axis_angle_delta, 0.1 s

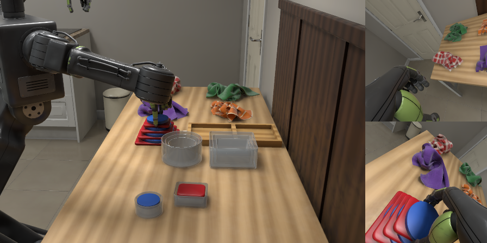R 430 -161 84, 0 1 -100, 66 75 1, 76, tips 15 2 125, 24 93 126, 6 93 125, -10 40 61, -21 39 55. L 398 371 445, 0 0 -100, -100 0 0, 55, tips 15 -12 124, 21 -82 126, 4 -82 125, -12 -83 122, -27 -84 109. Base. Camera -322 -1259 591, 58 73 -37, 78 -62 0

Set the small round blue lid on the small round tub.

right position: -1.3 -1.7 1.2; rotation: -0.05 0.04 1.00 1.0; gripper: 6.1; thumb: 0.0 1.1 0.1; index: 0.0 -0.4 0.0; middle: 0.0 -0.7 0.0; ring: 0.0 0.0 -0.3; little: 0.0 0.0 -0.2
left position: 0.0 0.0 0.0; thumb: 0.0 0.0 0.0; index: 0.0 0.0 0.0; middle: 0.0 0.0 0.0; ring: 0.0 0.0 0.0; little: -0.1 -0.1 0.0
base: 0.0 0.0 0.0
